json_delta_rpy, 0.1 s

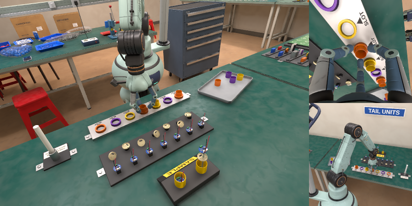R 341 -213 41, 1 0 -100, -48 88 0, 39, tips 0 -27 147, 23 14 147, -24 14 147. Base. Camera 853 -441 439, -72 40 -57, 54 84 -9

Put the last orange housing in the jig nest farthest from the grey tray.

{"arm": {"position": {"x": 0.0, "y": 0.0, "z": 7.0}}}
